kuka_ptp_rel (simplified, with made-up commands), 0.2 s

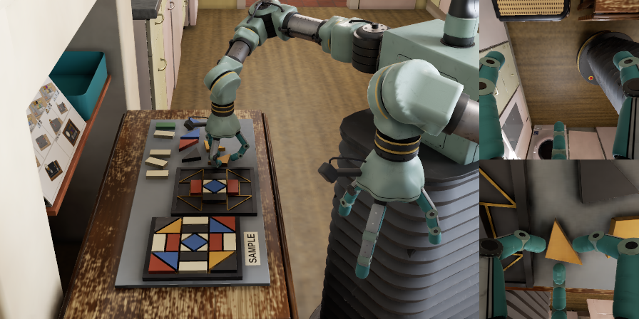R joints 85 84 -106 120 -126 85 -22, 336 -438 769, 0 0 -100, -81 -58 0, 38, tips 0 -27 133, 24 14 133, -23 14 133. L joints 113 49 -90 101 -120 131 -84, 466 275 1052, 0 0 -100, 0 -100 0, 142, tips 0 82 147, 71 -41 147, -71 -41 147. Torso joints 288. Base. Camera 1002 745 1600, -44 -73 -52, -86 51 1

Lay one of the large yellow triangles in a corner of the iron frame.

R: PTP_REL {A1 -0.17, A2 -0.01, A3 -0.07, A4 0.00, A5 -0.06, A6 -0.24, A7 0.15}
R: GRIP(38.1)
